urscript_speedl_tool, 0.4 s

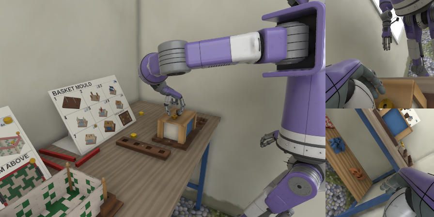R 603 534 876, -6 93 35, -96 -15 25, 96, tips 15 -12 123, 21 106 124, 4 106 125, -13 107 122. L 70 349 864, 9 100 2, -97 9 -24, 33, tips 14 -23 124, 24 -71 125, 6 -71 126, -10 -42 60. Base. Camera 1303, 1 36 93, 100 -4 0

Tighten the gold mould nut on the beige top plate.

speedl(in_tool([0.000, 0.000, 0.000, 0.00, 0.00, 0.00]), a=5) # right
rq_move(0) # right
set_thumb([0.000, 0.000, 0.000]) # right
set_index([0.000, 0.000, 0.000]) # right
set_middle([0.000, 0.000, 0.000]) # right
set_ring([0.000, 0.000, 0.000]) # right
speedl(in_tool([0.001, 0.002, 0.004, -0.03, -0.20, -1.87]), a=5) # left
rq_move(166) # left
set_thumb([0.000, 0.000, 0.000]) # left
set_index([0.000, 0.000, 0.000]) # left
set_middle([0.000, 0.000, 0.000]) # left
set_ring([0.000, 0.002, 0.009]) # left
set_base([0.000, 0.000, 0.000])
